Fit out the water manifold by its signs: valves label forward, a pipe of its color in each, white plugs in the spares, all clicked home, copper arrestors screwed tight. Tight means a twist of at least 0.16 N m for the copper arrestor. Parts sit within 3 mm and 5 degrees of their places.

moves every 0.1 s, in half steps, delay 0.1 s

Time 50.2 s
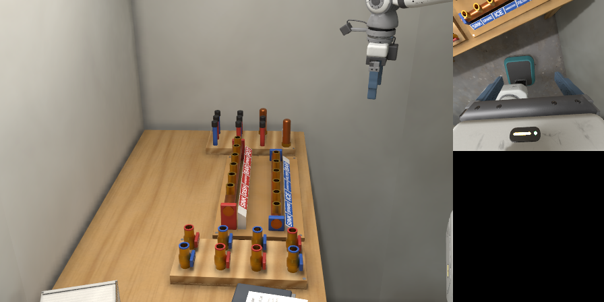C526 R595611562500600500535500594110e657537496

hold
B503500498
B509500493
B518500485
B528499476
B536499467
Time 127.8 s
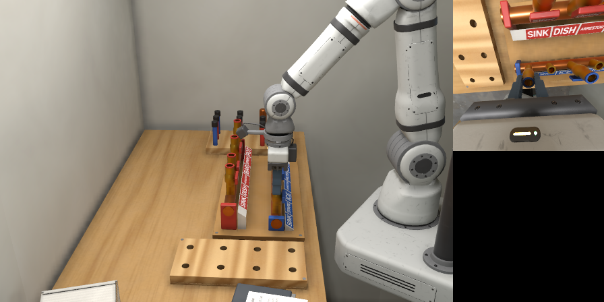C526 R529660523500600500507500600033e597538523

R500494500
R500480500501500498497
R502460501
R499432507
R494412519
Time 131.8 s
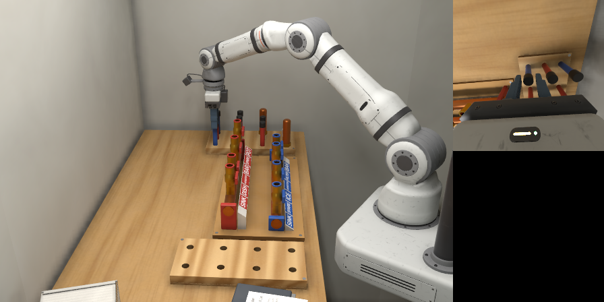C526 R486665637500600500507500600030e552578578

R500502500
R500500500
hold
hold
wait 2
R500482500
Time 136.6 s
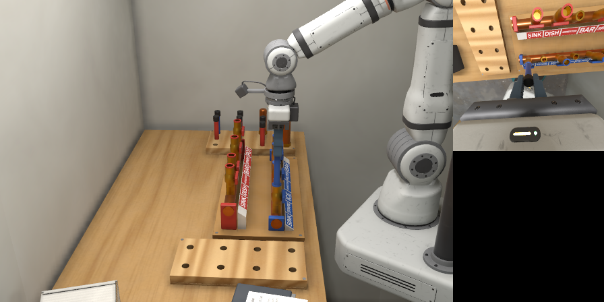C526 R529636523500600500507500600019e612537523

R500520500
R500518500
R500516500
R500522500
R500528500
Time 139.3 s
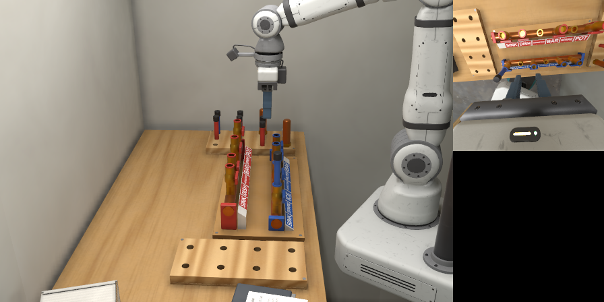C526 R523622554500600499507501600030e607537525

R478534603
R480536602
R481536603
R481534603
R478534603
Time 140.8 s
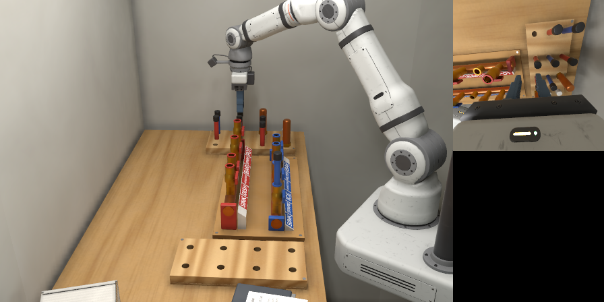C526 R507650633500600499507501600030e567560570

R495544524
R498530509
R500514500
hold
hold
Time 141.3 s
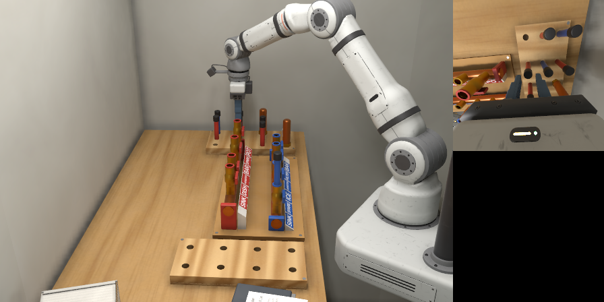C526 R506657636500600499507501600030e565564573

hold
hold
R500516500
R498530499
R498536499
R500530500
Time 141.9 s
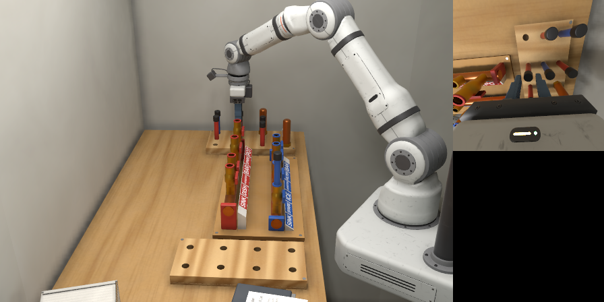C526 R506662636500600499507501600030e564565574

R501522498
R501514498501500498470
R500506500
R500502500500500500500
hold
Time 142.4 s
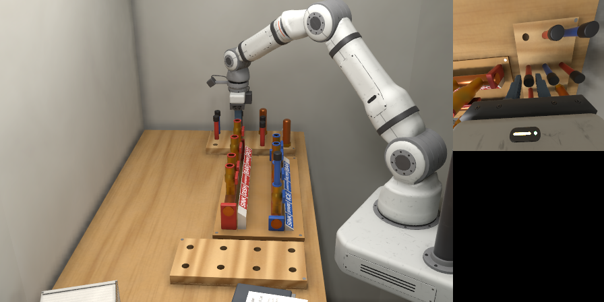C526 R506666636500600500507500600021e563566575

R500500500
hold
hold
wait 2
R500482500
R500462500
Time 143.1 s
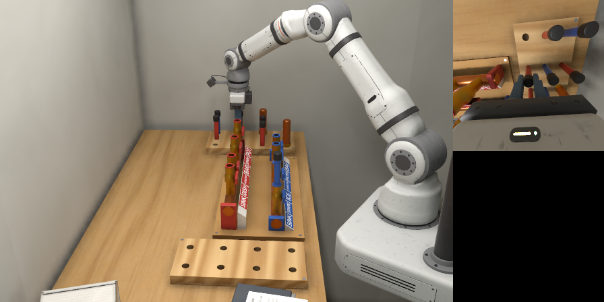C526 R506665636500600500507500600019e563566575

R501430498
R501408498
R500394500
R501394496
R499398477
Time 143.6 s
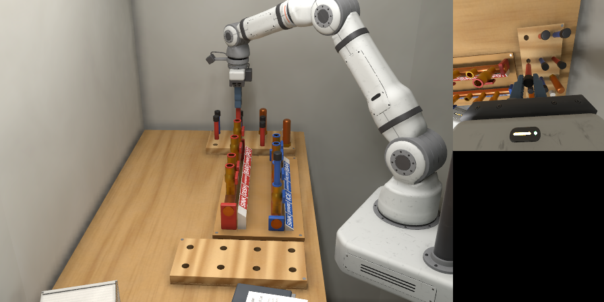C526 R506641636500600500507500600019e568560570

R497408455
R495426429
R496446411
R495464400
R493478396
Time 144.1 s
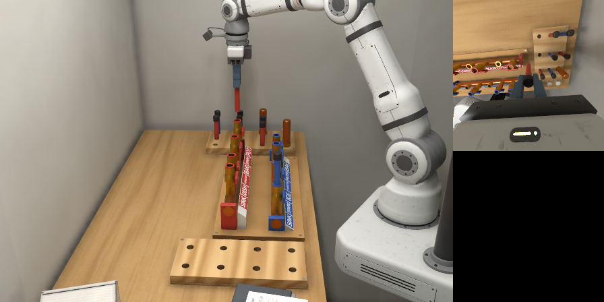C526 R505623616500600500507500600019e574550556

R493486393
R493490393
R493492393
R493492393
R493492393
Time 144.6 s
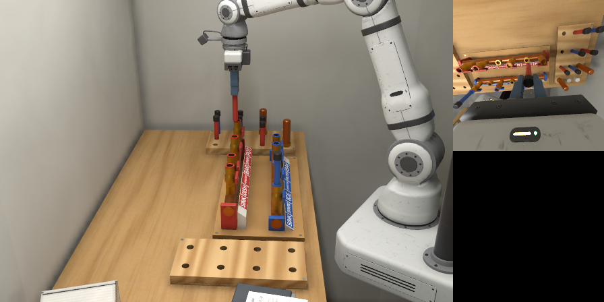C526 R503621588500600500507500600019e581543541

R493492393
R493492393
R493492393
R493492393
R495492394
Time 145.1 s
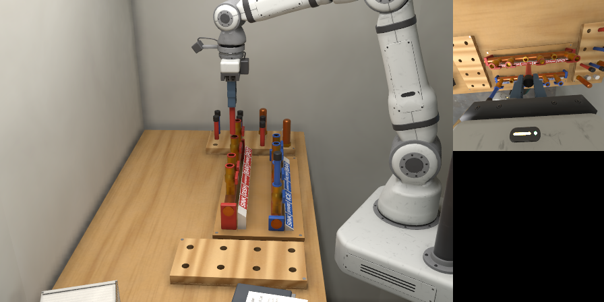C526 R502619559500600500507500600019e587540531

R493492393
R493494396
R494504410
R495516429
R497522460
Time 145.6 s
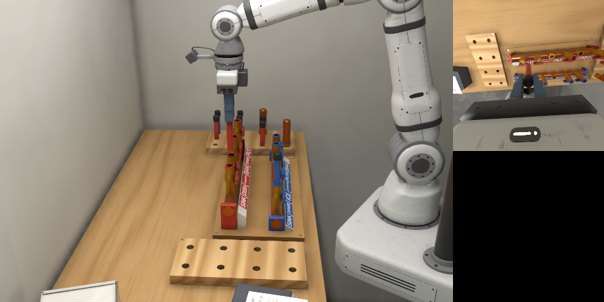C526 R500619534501600500507500600019e590539525

R499522486
R500514500
hold
R500500500
hold
R500500500
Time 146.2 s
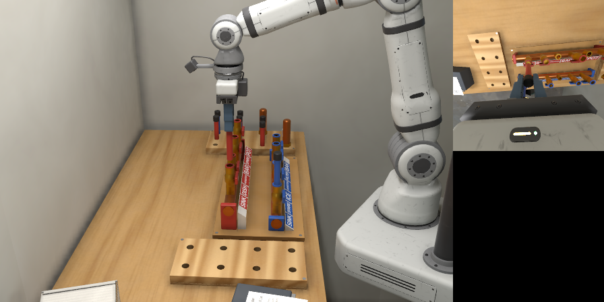C526 R500622532501600500507500600019e589539525

R500508500
R498518499
R498520499
R498518499
R500518500
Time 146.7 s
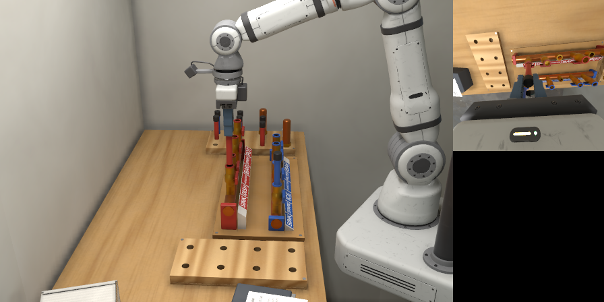C526 R500626532501600500507500600019e588540525

R500522500
R500522500
R500520500
R500518500
R500520500
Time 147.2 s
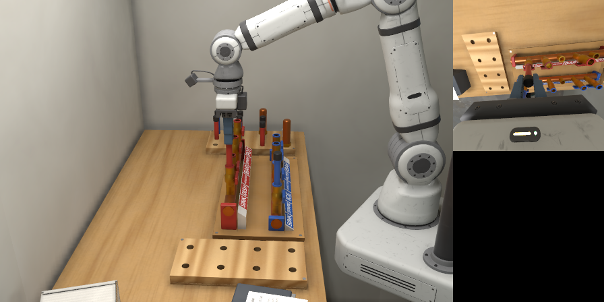C526 R500631532500600500507500600019e586540525

R500526500
R500534500
R500536500
hold
hold
R500514500
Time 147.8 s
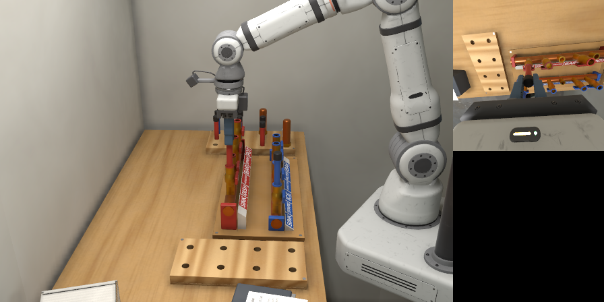C526 R500631532499600500507500600019e586540525

R500498500
R500494500
hold
hold
R501496498500500500511
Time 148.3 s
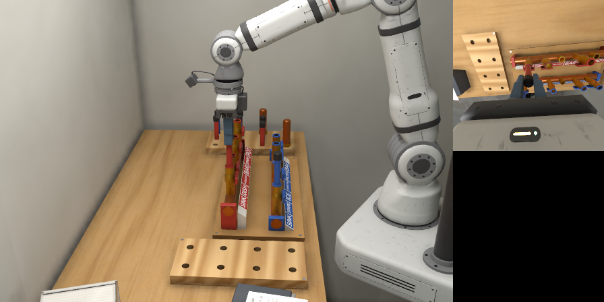C526 R500631532500600500507500600019e586540525

hold
R500494500
R500494500
R502480501
R502460501
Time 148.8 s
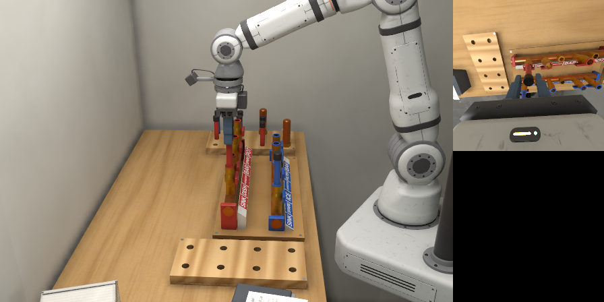C526 R500629532500600500507500600030e587540525

R502430507
R505414518
R514428547
R522458578
R523496598
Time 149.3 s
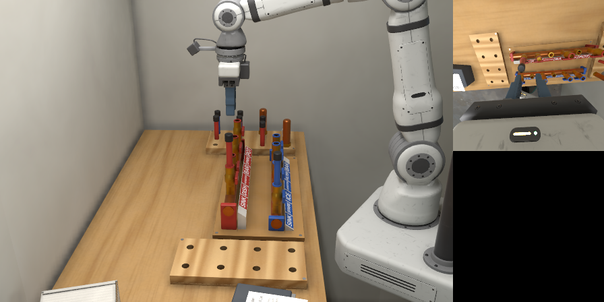C526 R503612542500600500507500600030e593539526

R525522602
R526538600
R526544600
R526546600
R525546599
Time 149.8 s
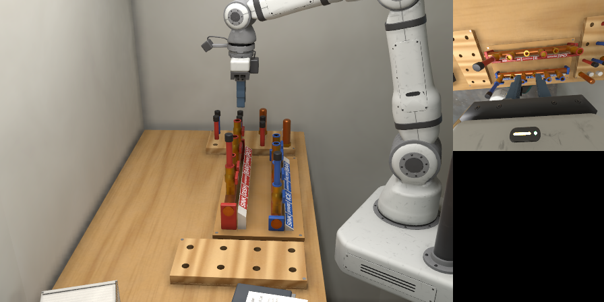C526 R509621568500600499507501600030e591539532

R525546599
R526548597
R526546597
R526546597
R525546599
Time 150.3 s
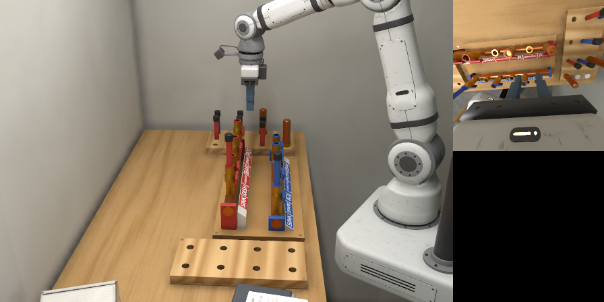C526 R516633595500600499507501600030e586542543

R525546599
R525546599
R526546597
R526546597
R526546595
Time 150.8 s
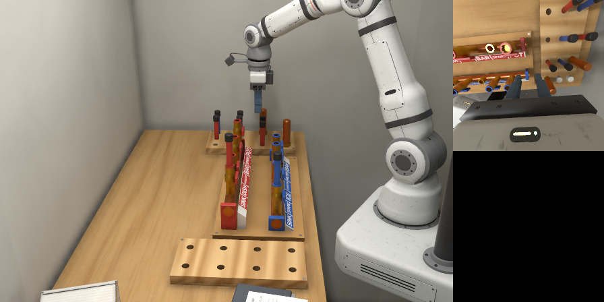C526 R523645621500600499507501600030e580549559

R521548579
R515548561
R508540534
R504528511
R501514498
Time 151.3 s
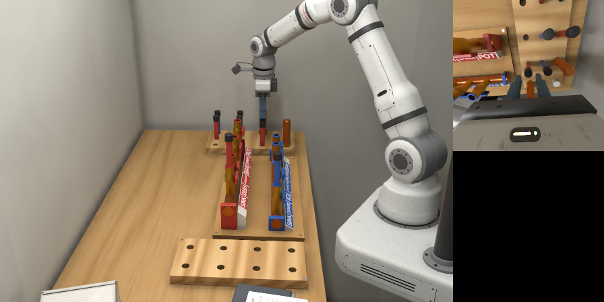C526 R526657635500600499507501600030e576555569

hold
R500500500
hold
R500502500
R500514500
R500528500
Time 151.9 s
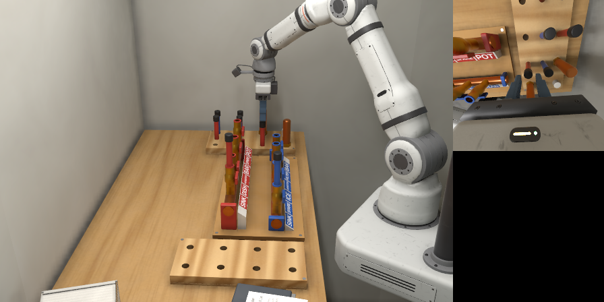C526 R526658634500600500507500600030e576556570

R498534499
R498532499
R500522500
R502512501500500500470
R500504500
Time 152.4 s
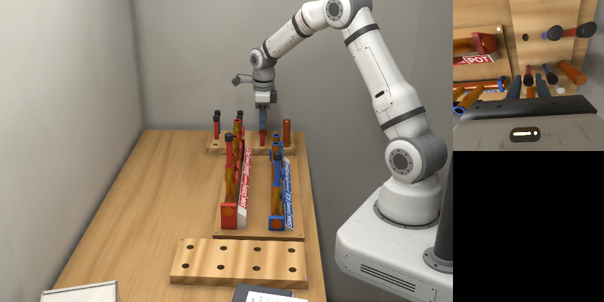C526 R526665634500600499507501600030e574558572

R500502500
hold
hold
hold
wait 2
R500484500
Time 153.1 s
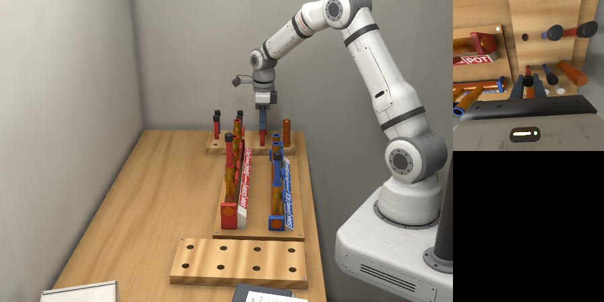C526 R526666634500600500507500600019e574558572

R500462500
R500430497
R499410492
R494402473
R487408454
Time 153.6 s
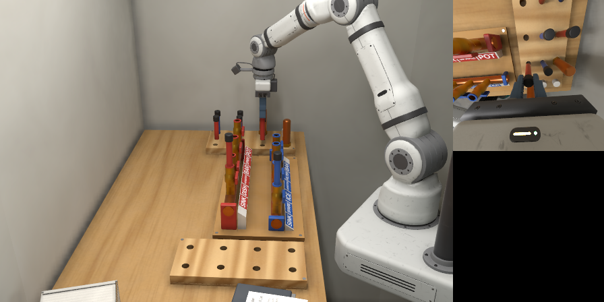C526 R526650633500600500507500600019e579552565

R480424432
R476440418
R473454407
R471462403
R471470400
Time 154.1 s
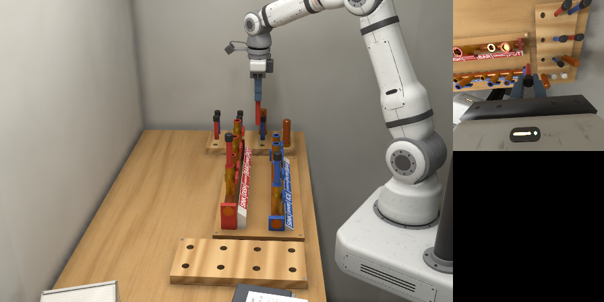C526 R520633613500600500507500600019e583545550

R471474400
R471476400
R471476400
R471476400
R471476400
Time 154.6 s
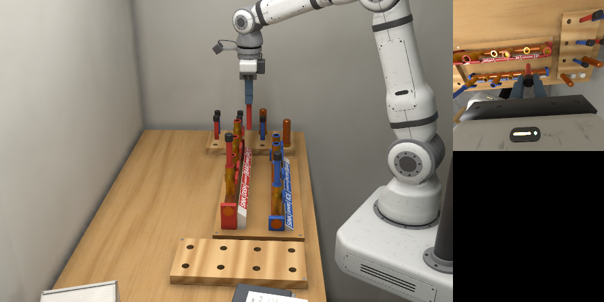C526 R512626586500600500507500600019e588541537

R471476397
R469476399
R471476400
R471480403
R475490414
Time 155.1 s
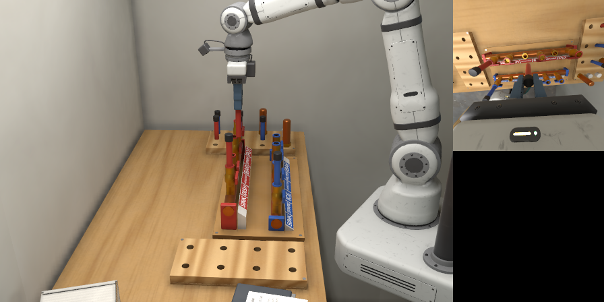C526 R505620559500600500507500600019e590539530

R480504432
R489516461
R496520486
R500514500
hold
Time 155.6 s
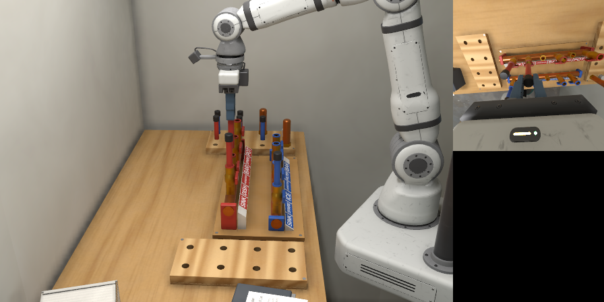C526 R501622547500600500507500600019e588540528

hold
hold
R499510502
R499518502
R499520502
R500516500
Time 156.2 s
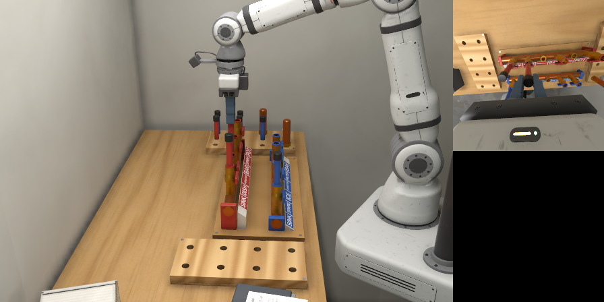C526 R501625547500600500507500600019e587540528

R500518500
R500522500
R500522500
R500524500
R500520500
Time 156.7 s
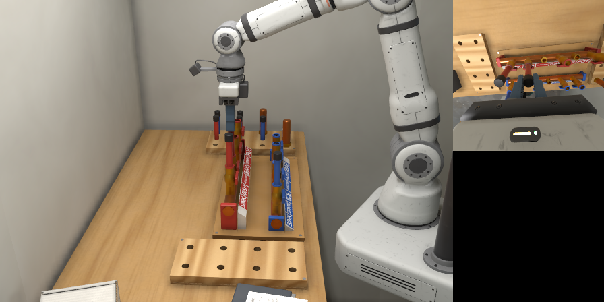C526 R501630547500600500507500600019e586540529

R500518500
R500528500
R498534499
hold
R499534502
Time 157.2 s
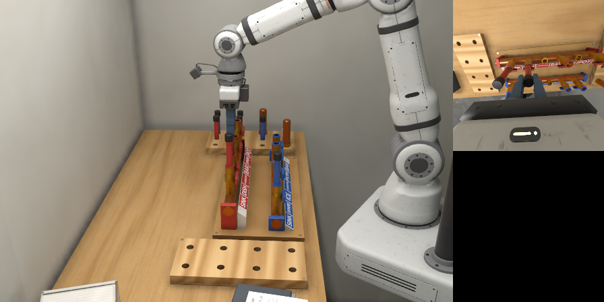C526 R501631547499600500507500600019e586540529

hold
hold
R499514502
R499498502
R500494500
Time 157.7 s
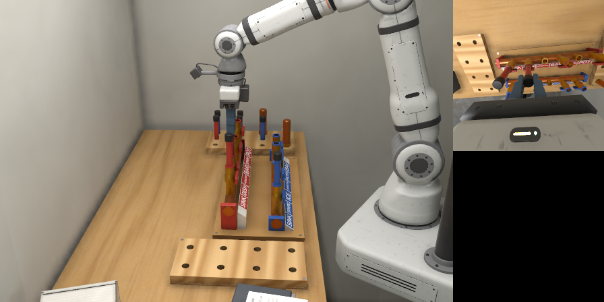C526 R501631547500600500507500600019e586541529

hold
hold
R500496500500500500511
hold
hold
R500490500
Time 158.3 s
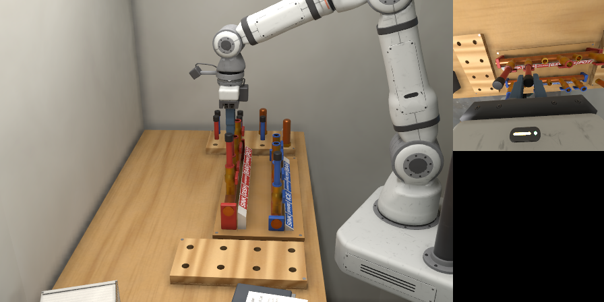C526 R501631547500600500507500600028e586540529

R500478500
R502462501
R503434505
R505414515
R513428546
